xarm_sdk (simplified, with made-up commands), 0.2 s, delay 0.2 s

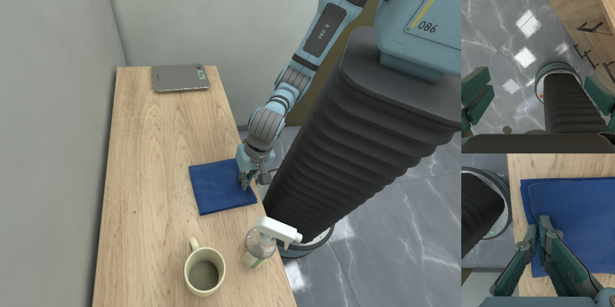R 368 -252 822, 1 -1 -100, 66 -75 1, 2. L 551 213 1005, 0 0 -100, 0 -100 0, 120. Camera 716 -206 1374, -59 -18 -79, -44 89 13
right.set_servo_cartesian([367.8, -251.7, 821.9, 179.4, -0.2, 41.0])
right.set_gripper_position(16)
left.set_servo_cartesian([551.0, 213.1, 1004.8, 180.0, 0.0, 0.1])
left.set_gripper_position(850)

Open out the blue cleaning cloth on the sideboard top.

right.set_servo_cartesian([370.5, -255.2, 833.5, 178.6, -1.1, 41.6])
right.set_gripper_position(9)
left.set_servo_cartesian([551.8, 212.2, 1004.5, 180.0, 0.0, 0.1])
